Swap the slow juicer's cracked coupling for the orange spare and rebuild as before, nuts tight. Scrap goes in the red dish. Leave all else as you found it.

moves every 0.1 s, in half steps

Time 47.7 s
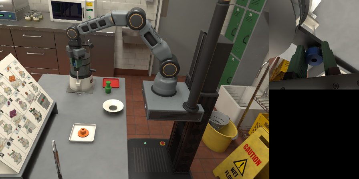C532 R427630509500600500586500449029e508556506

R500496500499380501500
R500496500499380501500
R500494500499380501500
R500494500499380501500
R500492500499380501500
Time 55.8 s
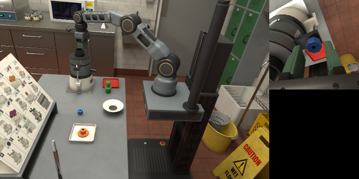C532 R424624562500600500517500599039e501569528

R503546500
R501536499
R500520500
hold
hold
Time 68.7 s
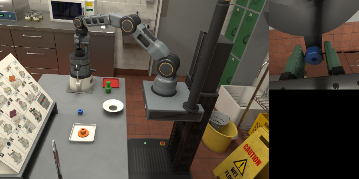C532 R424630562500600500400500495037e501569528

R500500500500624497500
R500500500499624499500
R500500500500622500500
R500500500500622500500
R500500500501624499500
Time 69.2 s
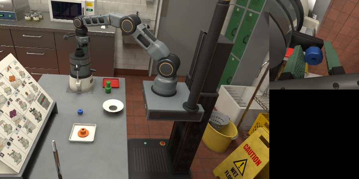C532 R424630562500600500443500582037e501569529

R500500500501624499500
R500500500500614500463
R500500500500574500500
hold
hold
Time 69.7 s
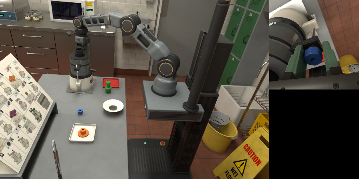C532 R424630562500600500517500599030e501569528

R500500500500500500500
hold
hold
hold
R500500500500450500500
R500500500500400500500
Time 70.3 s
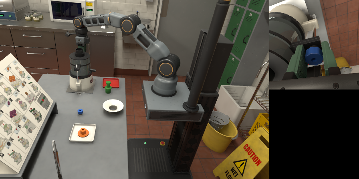C532 R424630562500600500504500600029e501569528

R500500500499378501500
R501500501499378501500
R501500501499376501500
R501500501499378501500
R501500501499378501500
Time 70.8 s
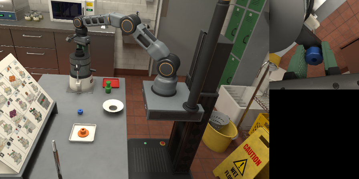C532 R424630562500600500407500538029e501569528

R501500501499378501500
R500500503499376501500
R500500503499376501500
R499500501500376503500
R499500501500376503500
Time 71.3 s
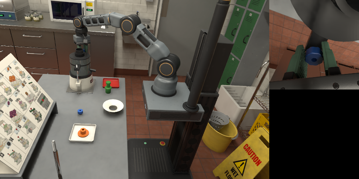C532 R424630562500600500426501432029e501569528

R499500501499378501500
R499500501499378501500
R500500500497376503500
R500500500497376503500
R500500500499378501500
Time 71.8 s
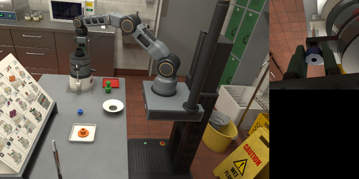C532 R424630562500600501528501404029e501569528

R500500500499376501500
R500500500499376501500
R501500501499378501500
R501500501499378501500
R501500501499376501500
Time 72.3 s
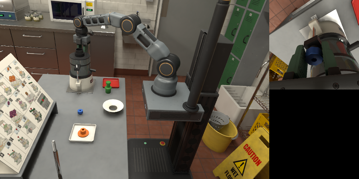C532 R424630562500600500596500473029e501569528

R500500500500376500500
R500500500500376500500
R500500500499376501500
R500500500499386501510
R501500501499426501508
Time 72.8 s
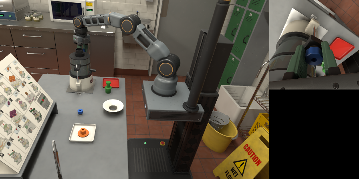C532 R424630562500600500562499579029e501569528

hold
R501500501500496500500
hold
hold
R499498499499508501500
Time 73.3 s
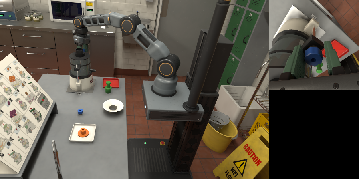C532 R424630562501600500558499581037e501569528

R500498500499548501500
R500500500500592500500
R500500500501616499500
R499500499500620497500
R500500500499620499500
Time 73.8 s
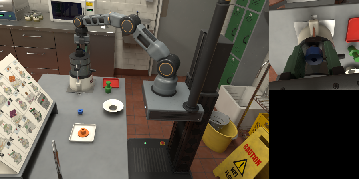C532 R424630562500600500600500508037e501569528

R500502500500622500500
R500500500501622499500
R500500500501620499500
R500500500500618500500
R500500500500612500463
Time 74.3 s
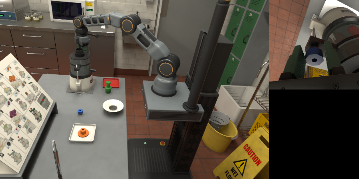C532 R424630562500600500552500415037e501569528

R500498500499572499500
R500500500499526499500
hold
R500500500
hold
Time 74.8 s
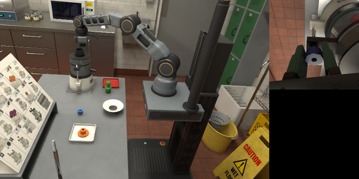C532 R424630562500600499533499405029e501569529

R499500501500492500500
R499500501501452501500
R499498501501406501500
R500498500501384501500
R500496500500380503500
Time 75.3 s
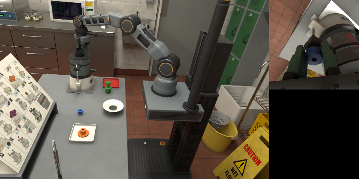C532 R424630562500600500578500437029e501569528

R500496500499380501500
R500496500500380503500
R500494500500378503500
R500494500499378501500
R500492500499380501500
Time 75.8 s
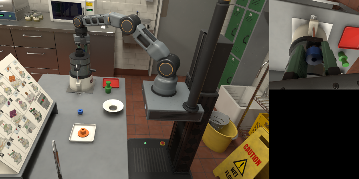C532 R424630562501600500586499550029e501569528

R500492500499388501500
R501494501499428501500
hold
R500502500500496500500
hold
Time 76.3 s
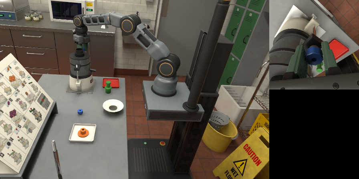C532 R424629562500600500558500582029e501569528

hold
R500486500
R500470500
R503454497
R509444492
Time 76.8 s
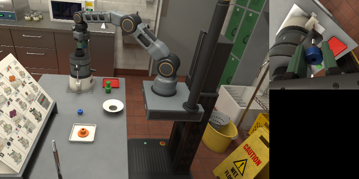C532 R425622562500600500558500582029e502568528

R521434475
R534432455
R547446433
R551468417
R548494407500508500500
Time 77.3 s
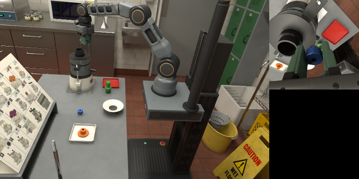C532 R435609546500600500558500581029e513554520

R542512404499520499500
R535526405499546499500
R523534410499572499500
R516546411500588500500
R511554411500594500500
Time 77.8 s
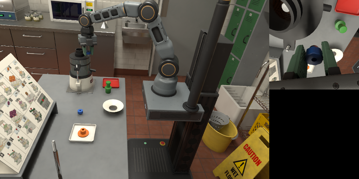C532 R442618521500600500593500538029e522546510

R505560411499598499500
R499566414499600499500
R493570419500598497500
R490572425500596500500
R486572429500590500500
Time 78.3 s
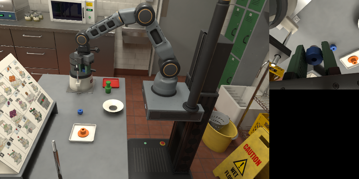C532 R440636500500600500588500452029e517549503

R484572436500576500500
R481576438500552500500
R478582438500528500500
R475584441499512501500
R474590445
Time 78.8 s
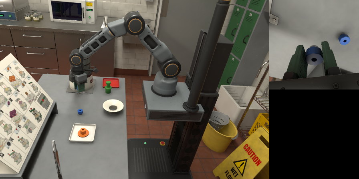C532 R435655485500600500567500426029e505559495

R474592454
R476588462500500500500
R484576477
R492556488
R497536497
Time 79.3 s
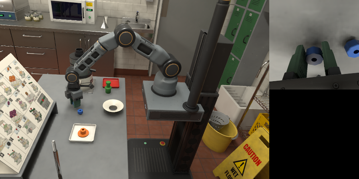C532 R430676476500600500567500426029e495573489

R500522500
R499510501
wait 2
R500500500500500500510
R501498501
hold
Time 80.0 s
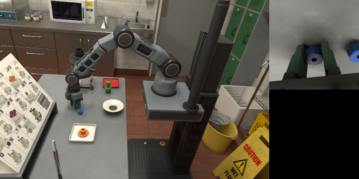C532 R430679476500600500567500426029e494575489

hold
hold
R500498500
R500484500
R500468500500500500531
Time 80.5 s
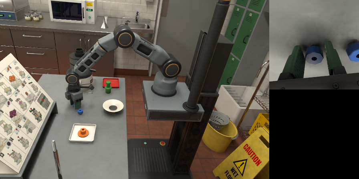C532 R430678476500600500567500426039e494574489

R499448501
R496432504
R491414511
R488404519
R485402531
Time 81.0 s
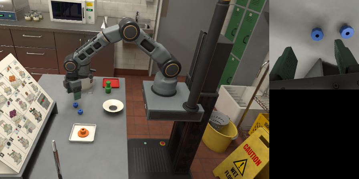C532 R429658478500600500567500426070e500565492

R482404536500502500500
R480406543500512500500
R480408549500520500500
R481412556500526500500
R483416562500530497500
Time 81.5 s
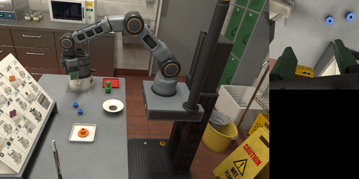C532 R424634490499600500557500418070e505559498

R486420567501532499500
R487426572500532500500
R490434577500532500500
R492440583500530500500
R499450591500530500500
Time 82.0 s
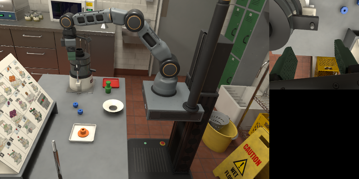C532 R421614510500600499531500405070e506558506

R505460596500530500500
R513476597501528499500
R518490590501524499500
R517500569500516500500
R512506543
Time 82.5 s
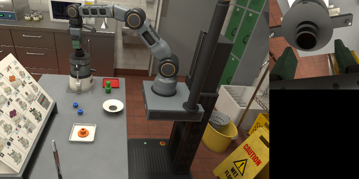C532 R425609533500600499508499400070e507558515

R506506519
hold
hold
R500498500
R500502500
R501516501
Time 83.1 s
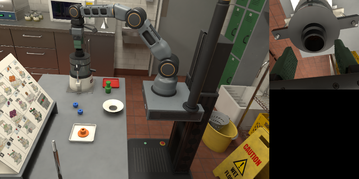C532 R426609536500600499508499400070e508557516

R501534501
R500552500
R500560500
R500550500
R500532500
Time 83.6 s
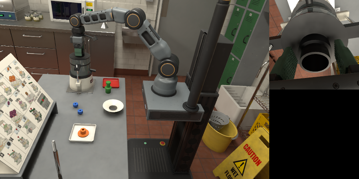C532 R426622536500600499508499400070e507558516

R500516500
hold
hold
R500498500503502500460
R500498500503502500460
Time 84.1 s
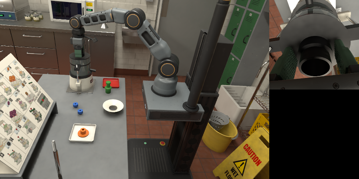C532 R426624536500600500507500400070e506559516

R501500499500500500460
hold
R500500500500500500460
R499500501500500500490
R500500500500500500490
R500500500500500500490
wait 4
R500486500
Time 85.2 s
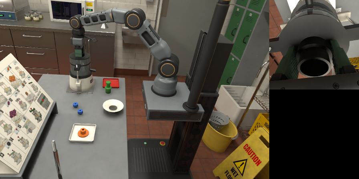C532 R426624536500600500507500400058e507558516

R500470500
R500456500
R499454499
R488456492500496500500
R475460479500490500500
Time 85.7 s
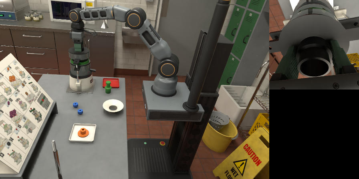C532 R425614535500600500508500400058e507558516

R455466454500474500500
R440474433500456500500
R437496417500444500500
R446522411499440501500
R458546413499438501500
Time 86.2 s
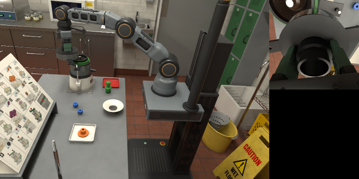C532 R412610520501600500541500409058e495571509

R468562418499438501500
R479576427500440500500
R486586434501440501500
R494592443500438503500
R498596450499438501500
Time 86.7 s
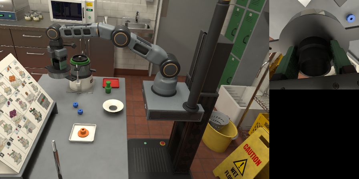C532 R405632499500600501587500451058e490579501

R502600458499438501500
R501604463500440500500
R502604473500446500500
R502602482500454500500
R502586490499470501500
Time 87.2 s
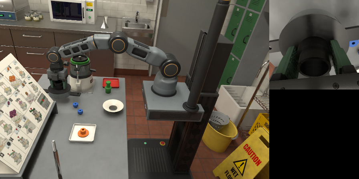C532 R405659490500600500600500501058e487587497

R500564494499486501500
R501540499500496500500
R501524501
R500508500
hold
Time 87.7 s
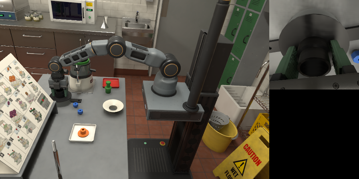C532 R405670489500600500600500507058e485592496

hold
R500500500499500501510
R500500500499500501509
hold
R500500500
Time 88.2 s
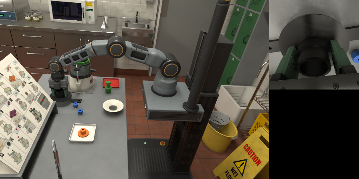C532 R406670489500600500600500507058e485592496

hold
hold
R500500500500500500504
hold
R500492500
R500476500
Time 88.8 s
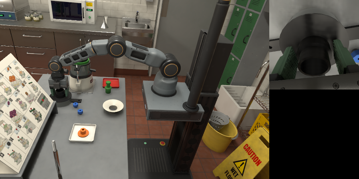C532 R406669489500600500600500507068e485591496

R500458500
R500446500
R500440506
R499438517
R500434527500506500476
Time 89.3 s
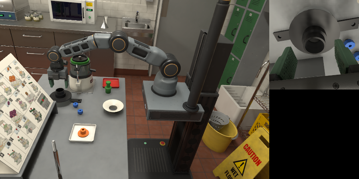C532 R406654491499600500600501507071e487585497

R503426535500514500500
R507430537500536500500
R507444531501568499500
R507458526500592497500
R508462523500604497500
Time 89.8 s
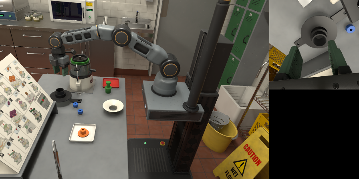C532 R407639500500600500589500454047e491577501

R509462524500608500500
R512462525500610500500
R515466525501610499500
R516468526500610497500
R517468525500610500500
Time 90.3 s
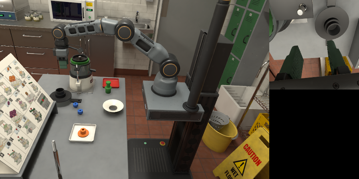C532 R411629506500600500508500400047e495571504

R523470525500610500500
R526474525501608499500
R529478525500610497500
R533482524499610499500
R536488521500606500500
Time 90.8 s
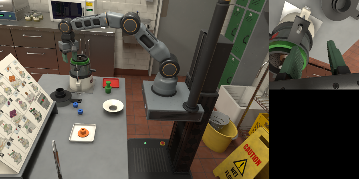C532 R419623513500600500421500439047e501562507

R536496518501596499500
R533504513501582499500
R529508511500560500500
R527508508500536500500
R520508504499518499500
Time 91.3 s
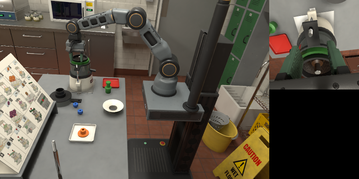C532 R427625516500600500400500491047e508556508

hold
R503502500500502500500
hold
hold
R499510499
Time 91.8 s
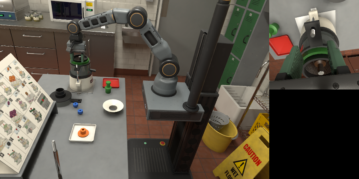C532 R427625516500600500400500493047e509555508

R496526498
R497542500
R500552500
R501554499
R500548500
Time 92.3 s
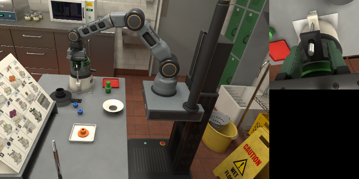C532 R427637515500600500400500493047e506558508

R500536500
R500524500
R500512500
hold
hold
R500500500500500500460
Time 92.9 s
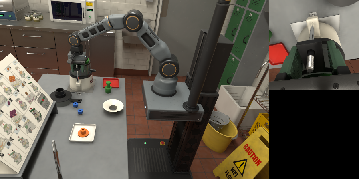C532 R427642516500600500400500493047e505559508

R500500500500500500460
R500500500500500500460
R500498500500500500460
R500498500500500500465
hold
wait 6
